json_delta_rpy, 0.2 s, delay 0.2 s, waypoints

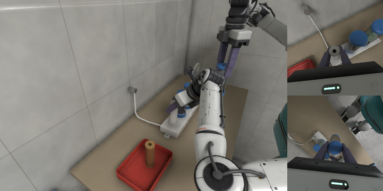R 360 -126 286, 0 0 -100, -55 84 0, 54. L 528 -11 117, 53 -28 -80, -47 -88 0, 34. Base. Camera 372 557 549, 40 -75 -53, -89 -46 -2

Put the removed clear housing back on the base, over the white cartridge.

{"right": {"position": {"x": 0.3, "y": 0.2, "z": -0.1}, "rotation": {"roll": -0.2, "pitch": 0.0, "yaw": -0.5}, "grip": 0.35}, "left": {"position": {"x": 0.0, "y": 0.4, "z": -1.1}, "rotation": {"roll": 0.3, "pitch": 0.5, "yaw": 0.8}, "grip": 0.44}, "base": {"forward": -0.3, "left": 0.0, "turn_left": 0.0}}
